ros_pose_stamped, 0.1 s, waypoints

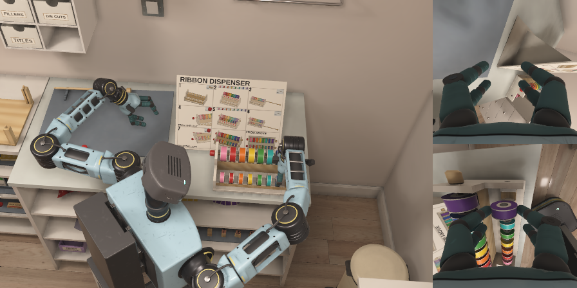R 573 23 104, 12 17 -98, -63 -75 -21, 37, tips 18 -28 132, 19 26 132, -19 41 131, -19 -41 131. L 299 513 146, 57 -25 -78, 78 -13 61, 51, tips 19 34 131, 19 -34 131, -19 -34 131, -19 33 131. Base. Camera -261 -671 1544, 38 51 -77, 81 -58 2
right_pose: {position: {x: 0.5732, y: 0.0231, z: 0.1038}, orientation: {x: -0.935, y: 0.338, z: -0.028, w: 0.103}}
right_gripper: {position: 0.0373}
right_thumb: {thumb_x: 0.0180, thumb_y: -0.0278, thumb_z: 0.1317}
right_index: {index_x: 0.0186, index_y: 0.0257, index_z: 0.1319}
right_middle: {middle_x: -0.0186, middle_y: 0.0414, middle_z: 0.1311}
right_ring: {ring_x: -0.0186, ring_y: -0.0414, ring_z: 0.1310}
left_pose: {position: {x: 0.2987, y: 0.5130, z: 0.1460}, orientation: {x: 0.737, y: 0.589, z: 0.154, w: 0.294}}
left_gripper: {position: 0.0509}
left_thumb: {thumb_x: 0.0187, thumb_y: 0.0335, thumb_z: 0.1309}
left_index: {index_x: 0.0186, index_y: -0.0336, index_z: 0.1311}
left_middle: {middle_x: -0.0186, middle_y: -0.0337, middle_z: 0.1309}
left_ring: {ring_x: -0.0186, ring_y: 0.0332, ring_z: 0.1308}
base: {forward: 0.0000, left: 0.0000, turn_left: 0.000}

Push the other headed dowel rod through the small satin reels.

right_pose: {position: {x: 0.5771, y: 0.0252, z: 0.0798}, orientation: {x: -0.935, y: 0.337, z: -0.033, w: 0.101}}
right_gripper: {position: 0.0224}
right_thumb: {thumb_x: 0.0177, thumb_y: -0.0232, thumb_z: 0.1313}
right_index: {index_x: 0.0186, index_y: 0.0168, index_z: 0.1299}
right_middle: {middle_x: -0.0186, middle_y: 0.0417, middle_z: 0.1311}
right_ring: {ring_x: -0.0186, ring_y: -0.0412, ring_z: 0.1306}
left_pose: {position: {x: 0.2755, y: 0.5664, z: 0.1360}, orientation: {x: 0.674, y: 0.672, z: 0.171, w: 0.256}}
left_gripper: {position: 0.0507}
left_thumb: {thumb_x: 0.0187, thumb_y: 0.0333, thumb_z: 0.1309}
left_index: {index_x: 0.0186, index_y: -0.0336, index_z: 0.1309}
left_middle: {middle_x: -0.0186, middle_y: -0.0343, middle_z: 0.1309}
left_ring: {ring_x: -0.0186, ring_y: 0.0331, ring_z: 0.1309}
base: {forward: 0.0001, left: 0.0004, turn_left: 0.000}
